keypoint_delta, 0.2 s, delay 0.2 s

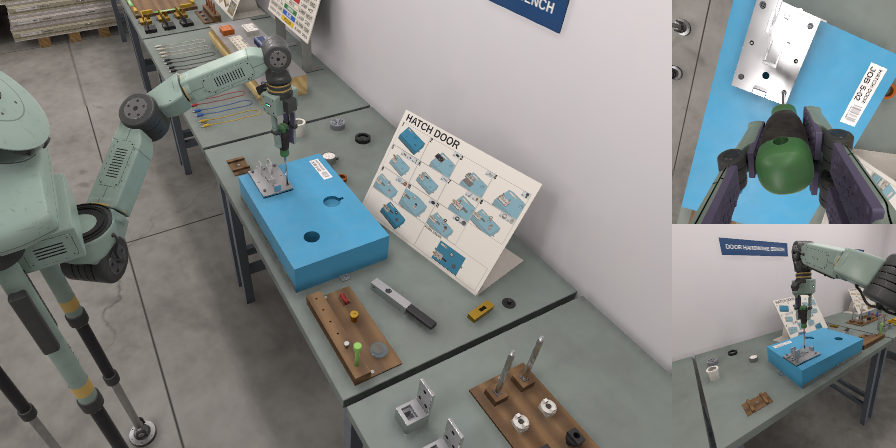R -147 779 1227, 0 100 0, 67 0 74, 31. Base. Camera 1042, 0 67 74, 100 0 0

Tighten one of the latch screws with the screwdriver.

R499502500513500539486500459 B500500500
